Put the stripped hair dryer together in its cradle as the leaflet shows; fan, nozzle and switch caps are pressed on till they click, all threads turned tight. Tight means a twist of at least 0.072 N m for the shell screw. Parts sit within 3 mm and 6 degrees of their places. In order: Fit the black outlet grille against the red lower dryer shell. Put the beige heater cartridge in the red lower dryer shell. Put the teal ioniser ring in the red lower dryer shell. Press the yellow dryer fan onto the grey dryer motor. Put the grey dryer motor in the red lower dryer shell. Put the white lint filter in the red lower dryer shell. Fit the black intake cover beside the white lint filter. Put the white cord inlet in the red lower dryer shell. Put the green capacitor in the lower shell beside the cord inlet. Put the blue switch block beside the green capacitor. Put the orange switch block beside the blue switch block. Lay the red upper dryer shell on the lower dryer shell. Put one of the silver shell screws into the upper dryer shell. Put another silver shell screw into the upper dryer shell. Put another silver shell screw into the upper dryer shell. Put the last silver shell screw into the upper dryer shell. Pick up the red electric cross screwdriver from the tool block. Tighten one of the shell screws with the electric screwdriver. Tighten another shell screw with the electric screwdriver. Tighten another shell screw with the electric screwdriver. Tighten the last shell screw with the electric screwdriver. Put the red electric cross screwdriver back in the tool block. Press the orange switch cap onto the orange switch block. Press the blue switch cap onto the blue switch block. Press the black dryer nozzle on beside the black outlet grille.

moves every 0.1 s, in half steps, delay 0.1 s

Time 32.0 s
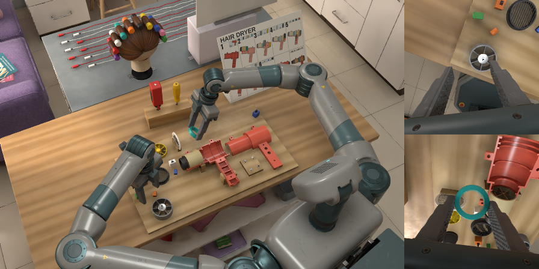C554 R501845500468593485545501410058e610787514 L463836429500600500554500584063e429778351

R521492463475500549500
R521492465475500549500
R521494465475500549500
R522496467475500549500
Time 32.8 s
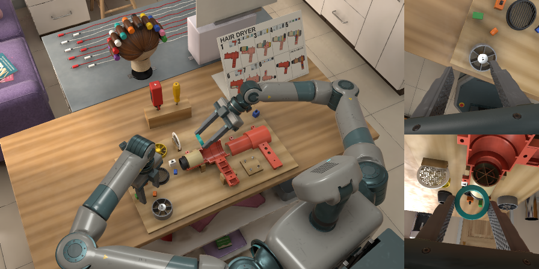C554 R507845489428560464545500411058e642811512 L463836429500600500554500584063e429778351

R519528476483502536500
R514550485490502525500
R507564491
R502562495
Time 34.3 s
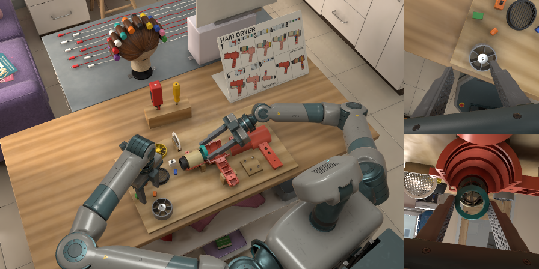C554 R509856486418540459544500410058e649827506 L463836429500600500554500584063e429778351

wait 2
R499504498
R497512497
R497518497500498500500
R499518496
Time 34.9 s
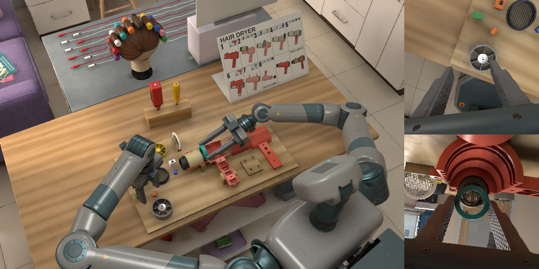C554 R509857486418540459544500410058e649828505 L463836429500600500554500584063e429778351

hold
R501506497
hold
hold
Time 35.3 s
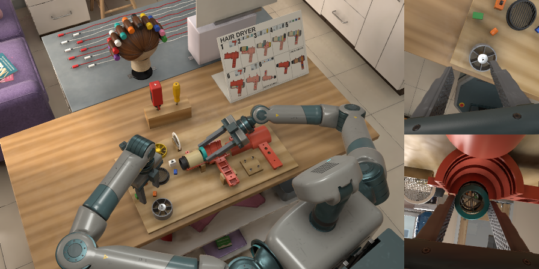C554 R508859486418540459545500411058e648829505 L463836429500600500554500584063e429778351

hold
R501498497500500500513 L481498490
L459498481
L427498468
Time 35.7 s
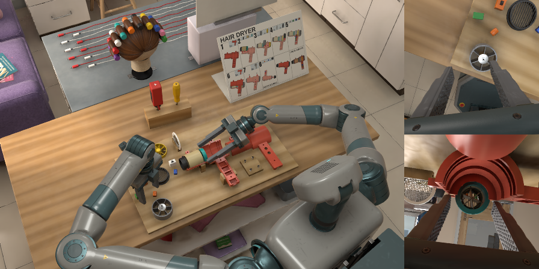C554 R508860486418540459545500411071e648829505 L461836428500600500554500584063e428778350

R502494499 L401498459
R512478504e505482507 L383498452
R519458510501502497505e515464512 L373498447
R512434517505508490500 L370498444
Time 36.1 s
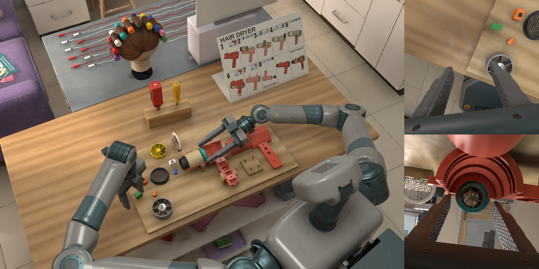C554 R509857486418540459545500411076e649827506 L445836422501600500554499584063e427779339

R497420520509516482503 L367498443
R473428520512522473500 L367498443
R454446519513526466500 L365498444
R442470516513530464500 L365498444
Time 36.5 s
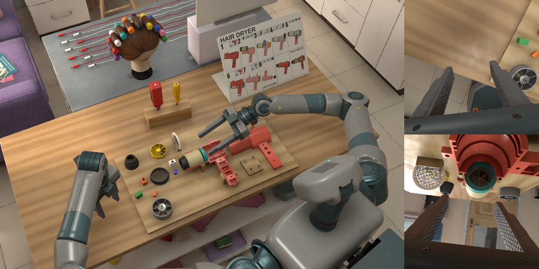C554 R507847489420552468537500407079e646813511 L425836414501600500554499584063e428781329

R438484518512532462503 L366498446499500503500
R438496518511532460500 L373498447e502494482
R438500518511532460500 L383496450
R438504518509532459500 L403496460
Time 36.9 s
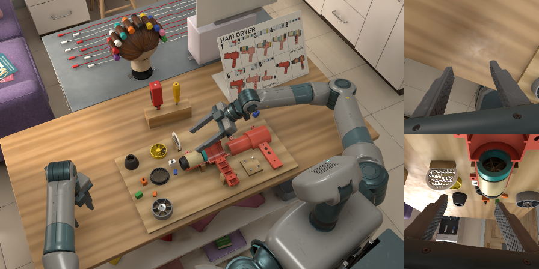C554 R497846492429569484522499402082e630803515 L405836406501600500554500584063e428780325

R440502517507534459500 L427496468
R441502514507534459500 L457496481
R443502514504532458503 L480496490
R443504512502532459500 L494496496
